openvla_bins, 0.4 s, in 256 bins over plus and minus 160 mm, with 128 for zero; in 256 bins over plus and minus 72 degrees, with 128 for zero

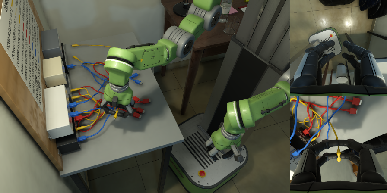R -100 55 839, -12 60 79, 97 24 -3, 0, tips 19 -5 130, 18 5 130, -18 10 128, -18 -9 128. L 270 208 849, -1 63 78, -98 15 -13, 20, tips 18 18 147, 18 -18 147, -18 -18 147, -18 18 147. Base. Camera 841, 0 -63 -78

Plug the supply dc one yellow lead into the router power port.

88 133 114 131 170 189 0 128 128 128 128 128 128 128 128 128 128 128 128 128 128 128 128 128 128 40 128 128 128 128 128 128 128 128 128 128 128 128 128 128 128
